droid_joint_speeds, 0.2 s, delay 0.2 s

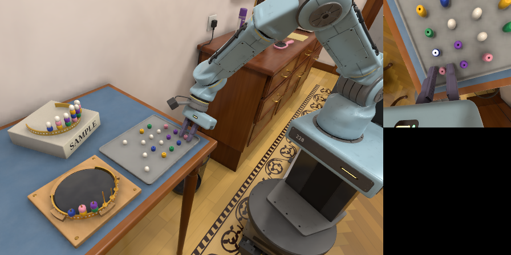R joints 5 51 -37 112 -72 -52 -109, 557 -224 802, 45 11 -88, 24 -97 0, 20. Torso joints 476. Camera 905 257 1289, -49 -62 -61, -83 55 10

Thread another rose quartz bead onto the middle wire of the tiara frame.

[0.00, 0.00, 0.00, 0.00, 0.00, 0.00, 0.00, 0.88, 0.000]
